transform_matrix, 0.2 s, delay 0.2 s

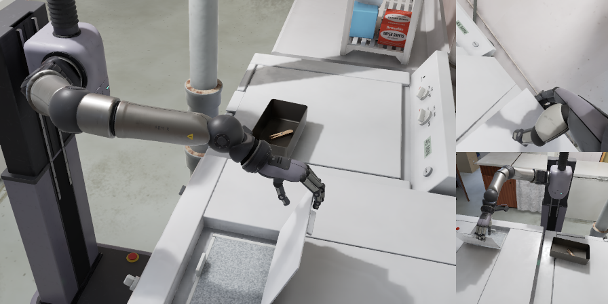R 688 -351 176, 34 -1 -94, 94 -3 34, 48, tips 12 9 105, 17 70 105, 3 70 105, -11 70 103. Camera 717 -1141 873, -17 78 -60, 98 22 1
matrix: 0.029 0.941 0.338 0.688 1.000 -0.026 -0.014 -0.351 -0.004 0.338 -0.941 0.176; gripper: 0.048; thumb: 0.012 0.009 0.105; index: 0.017 0.070 0.105; middle: 0.003 0.070 0.105; ring: -0.011 0.070 0.103

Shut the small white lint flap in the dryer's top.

matrix: 0.030 0.943 0.332 0.612 1.000 -0.025 -0.018 -0.349 -0.008 0.333 -0.943 0.187; thumb: 0.012 0.008 0.105; index: 0.017 0.069 0.106; middle: 0.004 0.070 0.105; ring: -0.011 0.069 0.103
